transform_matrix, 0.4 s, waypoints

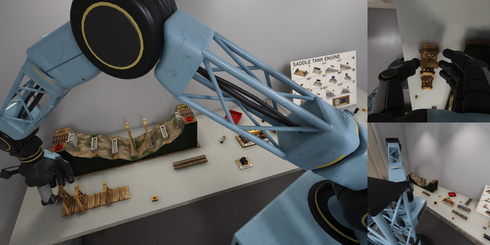R 655 550 114, 0 1 -100, 95 -32 -1, 44, tips 0 -33 177, 30 42 178, 0 34 177, -30 41 178. Camera 81 401 731, 64 -42 -65, -57 -82 -4
matrix: 0.324 0.946 -0.004 0.655 0.946 -0.324 0.010 0.550 0.008 -0.007 -1.000 0.114; gripper: 0.044; thumb: 0.000 -0.033 0.177; index: 0.030 0.042 0.178; middle: 0.000 0.034 0.177; ring: -0.030 0.041 0.178

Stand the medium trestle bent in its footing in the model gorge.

matrix: 0.324 0.946 -0.004 0.655 0.946 -0.324 0.010 0.550 0.008 -0.007 -1.000 0.128; gripper: 0.029; thumb: 0.000 -0.029 0.176; middle: 0.000 0.029 0.176; ring: -0.030 0.042 0.178
